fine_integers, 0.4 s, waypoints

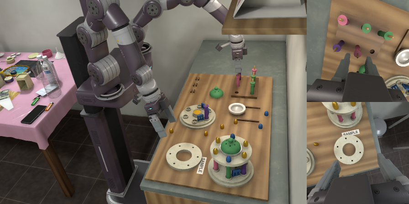R 348 -305 197, 37 -15 -92, -7 -99 13, 94. L 553 252 135, 7 0 -100, 12 -99 0, 39. Base. Camera 673 -1109 944, -34 74 -58, 94 31 -14
34795,-30460,19726,29411,-631,5696,9400,55273,25200,13511,31339,1895,1077,3877,0,0,0

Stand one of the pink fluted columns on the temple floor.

34794,-30457,19726,29414,-631,5699,9400,55288,25206,9098,31312,1968,1113,3877,-1,5,0
